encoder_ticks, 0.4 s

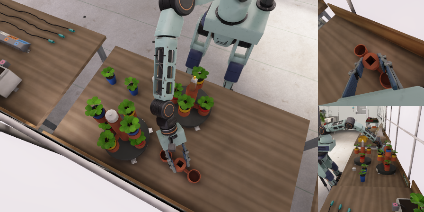R joints 31 70 40 74 -5 25 -63, 745 30 73, 43 44 -79, 72 -69 0, 48. Torso joints 348. Base. Camera 879 36 949, -36 -20 -91, -40 91 -5
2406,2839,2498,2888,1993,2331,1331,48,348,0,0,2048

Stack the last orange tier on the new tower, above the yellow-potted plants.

2420,2739,2518,2904,2008,2408,1359,43,348,0,0,2048
